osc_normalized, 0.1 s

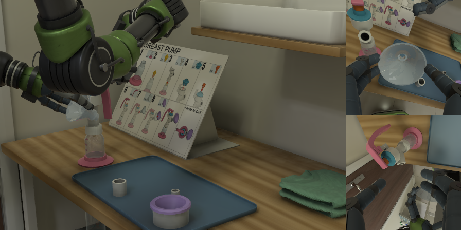R 531 45 1065, -13 53 -84, -29 -83 -48, 59, tips 0 -39 146, 12 38 147, -12 37 147. L 411 42 1000, 78 -21 -59, -12 -98 18, 72, tips 0 44 145, 12 -46 147, -12 -45 146. Base. Camera -460 -938 1334, 75 60 -27, 62 -79 -2

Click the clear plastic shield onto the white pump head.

[0.008, 0.047, -0.005, -0.071, -0.037, 0.063, 0.05, 0.000, 0.000, 0.000, 0.000, 0.000, 0.000, 0.000, 0.000, 0.000, -0.023, 0.053, -0.013, 0.054, 0.000, 0.079, 0.09, 0.000, 0.000, 0.000, 0.000, 0.000, 0.000, 0.000, 0.000, 0.000, 0.000, 0.000, 0.000]
